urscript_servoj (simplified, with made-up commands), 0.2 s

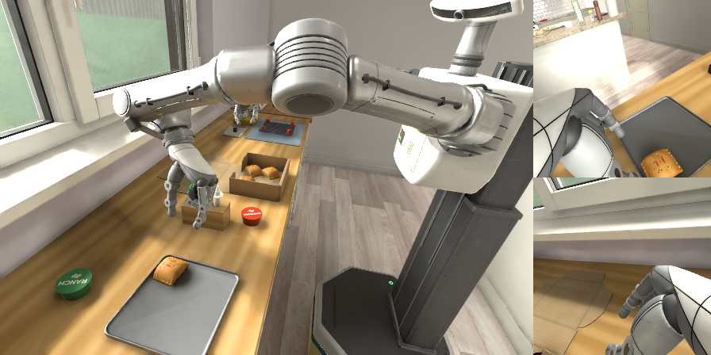R joints 64 71 -71 82 -54 40 -162, 684 -226 127, -20 68 -71, 98 10 -18, 23, tips 14 24 134, 16 78 136, 7 47 80, -11 44 71. L joints 97 54 -114 60 -75 107 9, 632 416 118, 11 34 -93, 97 -24 3, 32, tips 13 -17 134, 17 -84 136, 7 -47 80, -11 -44 71. Torso joints 644. Base. Camera 400 825 468, 15 -86 -48, -98 -21 7
right: servoj([1.1235, 1.2362, -1.2477, 1.4334, -0.9373, 0.6964, -2.8309])
right: rq_move(200)
right: set_thumb([0.014, 0.024, 0.134])
right: set_index([0.016, 0.078, 0.136])
right: set_middle([0.007, 0.047, 0.080])
right: set_ring([-0.011, 0.044, 0.071])
left: servoj([1.6898, 0.9433, -1.9872, 1.0471, -1.3016, 1.8708, 0.1566])
left: rq_move(176)
left: set_thumb([0.013, -0.017, 0.134])
left: set_index([0.017, -0.084, 0.136])
left: set_middle([0.007, -0.047, 0.080])
left: set_ring([-0.011, -0.044, 0.071])
set_torso([0.644])
set_base([0.000, 0.000, 0.0000])

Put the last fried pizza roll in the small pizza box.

right: servoj([1.1228, 1.2364, -1.2470, 1.4332, -0.9359, 0.6974, -2.8323])
right: set_thumb([0.015, 0.024, 0.134])
right: set_middle([0.006, 0.047, 0.080])
right: set_ring([-0.011, 0.044, 0.072])
left: servoj([1.6559, 0.9395, -1.9916, 0.9593, -1.2870, 1.8871, 0.1308])
set_base([0.000, 0.000, 0.0001])
